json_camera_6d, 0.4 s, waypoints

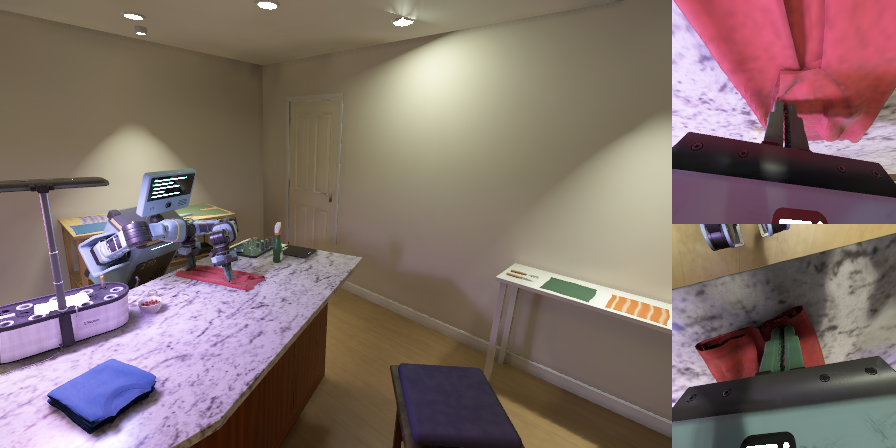R -763 223 1812, 0 93 38, 35 -35 87, 4. L -521 266 1673, 25 97 4, 69 -21 69, 5. Base. Camera 727, 5 -97 -25
{"right": {"position": [-0.763, 0.223, 1.812], "rotation": [-0.938, -0.127, 0.321, 0.345, -0.353, 0.869], "gripper": 0.004}, "left": {"position": [-0.521, 0.266, 1.673], "rotation": [-0.680, 0.141, 0.720, 0.690, -0.209, 0.693], "gripper": 0.005}, "base": [0.000, 0.000, 0.000]}

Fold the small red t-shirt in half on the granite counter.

{"right": {"position": [-0.766, 0.219, 1.797], "rotation": [-0.953, -0.113, 0.281, 0.303, -0.342, 0.890], "gripper": 0.009}, "left": {"position": [-0.531, 0.257, 1.670], "rotation": [-0.672, 0.142, 0.727, 0.700, -0.197, 0.686], "gripper": 0.007}, "base": [0.000, 0.000, 0.000]}
